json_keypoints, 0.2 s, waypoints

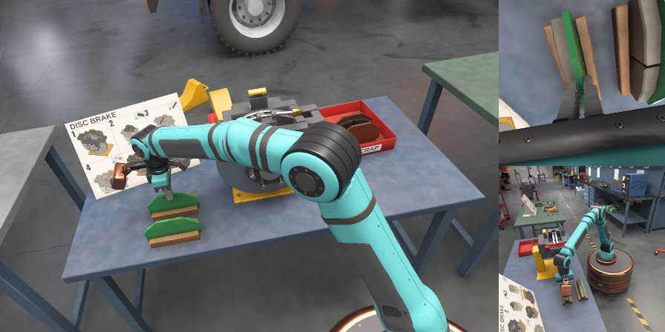R 644 610 96, -1 0 -100, -100 1 1, 8. Base. Camera -136 392 861, 74 -6 -67, -16 -98 -10
{"arm": {"points": [645.2, 610.3, 216.0, 658.1, 610.0, 95.8, 630.2, 610.2, 96.1]}, "base": [0.0, 0.0, 0.000]}

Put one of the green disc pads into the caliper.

{"arm": {"points": [643.6, 609.3, 282.3, 653.8, 609.0, 162.3, 633.8, 609.0, 162.3]}, "base": [1.0, 0.4, 0.000]}
